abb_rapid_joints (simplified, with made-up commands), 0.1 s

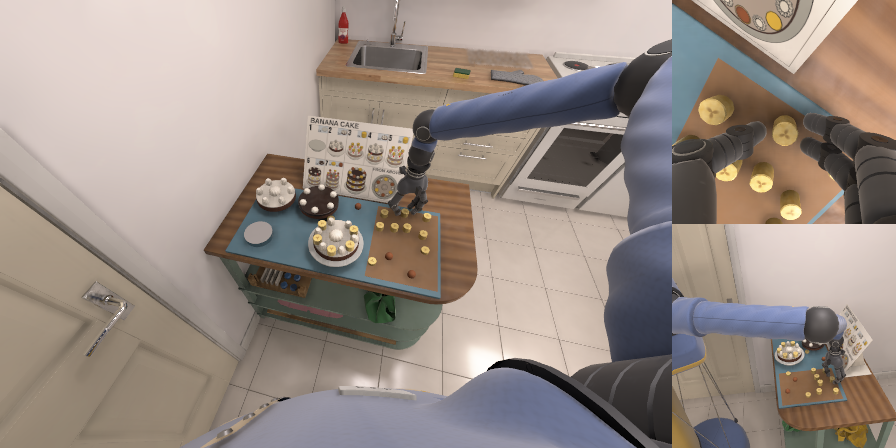R joints 96 44 -126 93 -58 2 -141, 778 -379 865, 0 -1 -100, 16 -99 1, 39, tips 0 -31 176, 15 31 178, -15 30 178. Torso joints 827. Base. Head -8 51. Camera 133 -18 1637, 62 -8 -78, -14 -99 0
MoveAbsJ [95.5,44.2,-125.7,92.5,-58.5,2.2,-141.4], v10, fine, tool0;
g_MoveTo 39.1;
Set_thumb [0.0,-31.3,176.2];
Set_index [15.2,30.6,177.5];
Set_middle [-15.2,30.0,178.0];
Set_torso [827.1];
Set_base [0.0,0.0,0.0];
Set_head [-7.9,51.1];

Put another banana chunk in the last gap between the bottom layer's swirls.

g_MoveTo 17.0;
Set_thumb [0.0,-19.7,176.2];
Set_index [15.2,19.1,177.5];
Set_middle [-15.2,17.5,178.1];
Set_base [-0.1,0.1,0.0];
